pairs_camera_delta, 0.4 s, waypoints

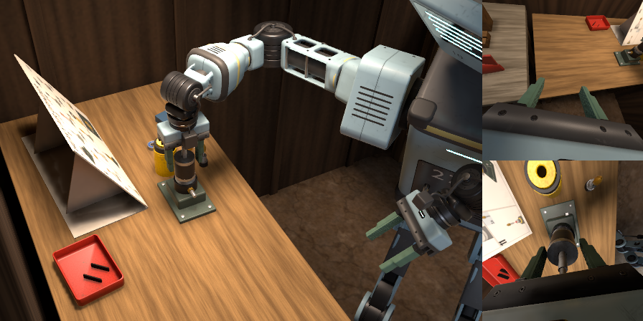R -136 2 1379, -4 73 68, 88 -29 36, 63. L 264 169 1085, -73 58 37, -16 -67 72, 68. Base. Camera 1078, 4 -73 -68

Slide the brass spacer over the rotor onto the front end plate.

R: position x=+2 y=-35 z=-22 rotation rx=+0.1 ry=-1.5 rz=-1.4 | L: position x=+0 y=+0 z=+0 | base forward=+0 left=+0 turn_left=+0.0
